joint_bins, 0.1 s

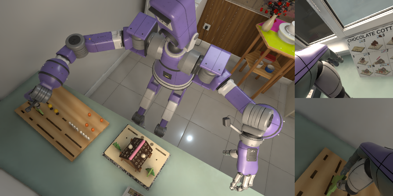R joints 98 56 -84 67 49 -91 111, 538 -518 92, 0 0 -100, -11 -99 0, 3, tips 15 34 124, 16 59 125, 7 45 63, -10 43 56. L joints 100 69 -32 110 62 -114 50, 463 399 396, 0 0 -100, -86 -50 0, 96, tips 15 12 123, 21 -106 124, 4 -106 125, -13 -107 122. Torso joints 437. Base. Camera 802 145 1057, -55 -16 -82, -47 87 14

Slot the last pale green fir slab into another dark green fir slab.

133 132 122 145 129 126 130 0 128 128 128 128 128 128 128 128 128 128 128 128 128 128 128 128 128 128 128 255 128 128 128 128 128 128 128 128 128 128 128 128 128 128 128 128
